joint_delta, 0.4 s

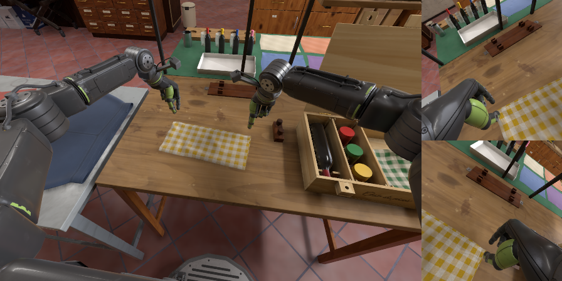R joints 89 20 -97 73 75 -69 65, 589 -64 69, -27 12 -95, 95 -10 -29, 9, tips 15 30 125, 15 64 125, 7 43 74, -10 40 66, -22 39 59. L joints 81 36 -82 60 88 -65 22, 626 222 70, -30 -22 -93, -95 11 29, 8, tips 15 -30 124, 16 -63 125, 6 -43 74, -10 -40 66, -21 -39 60. Torso joints 372. Base. Head 8 50. Camera 101 12 536, 63 9 -77, 14 -99 0

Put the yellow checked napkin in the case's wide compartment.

R519551506604459528497501t500500500i500500500m500500500r500500500l500500500 L487576540579529529502499t500500500i500500500m500500500r500500500l500500500 B500500500 E500500
